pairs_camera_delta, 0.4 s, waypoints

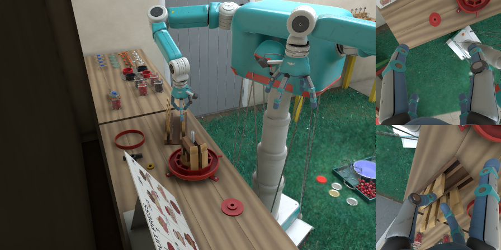R -28 -78 1414, 3 75 66, -100 4 0, 14, tips 0 -14 123, 93 0 111, 0 14 123, -96 0 108. L 295 -82 899, 3 85 52, -70 -35 62, 126, tips 0 73 123, 73 0 123, 0 -73 123, -73 0 123. Base. Camera 1664, -3 -85 -53

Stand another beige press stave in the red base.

R: position x=+2 y=+28 z=+16 grip=+3 thumb thumb_x=+0 thumb_y=-2 thumb_z=+0 index index_x=+3 index_y=+0 index_z=-3 middle middle_x=+0 middle_y=+1 middle_z=+0 ring ring_x=+0 ring_y=+0 ring_z=+0 | L: position x=+0 y=+0 z=+0 | base forward=+0 left=+0 turn_left=+0.0
